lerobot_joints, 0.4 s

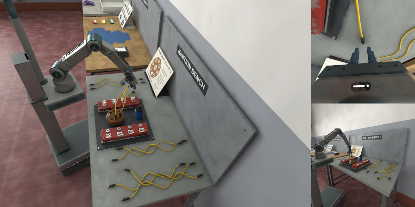R joints 38 44 14 105 6 21 -51, 573 -209 77, 27 9 -96, -30 96 0, 24. Torso joints 564. Base. Camera -128 -1338 1210, 47 53 -71, 80 -59 9
{"j1.pos": 37.6, "j2.pos": 43.9, "j3.pos": 14.2, "j4.pos": 104.5, "j5.pos": 5.7, "j6.pos": 20.9, "j7.pos": -50.6, "grip.pos": 22, "t1.pos": 563.7, "forward.pos": 0.0, "left.pos": 0.0, "turn_left.pos": 0.0}

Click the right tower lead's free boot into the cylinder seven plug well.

{"j1.pos": 38.6, "j2.pos": 48.6, "j3.pos": 15.1, "j4.pos": 103.9, "j5.pos": 5.0, "j6.pos": 17.3, "j7.pos": -52.6, "grip.pos": 22, "t1.pos": 563.8, "forward.pos": 0.0, "left.pos": 0.0, "turn_left.pos": 0.0}
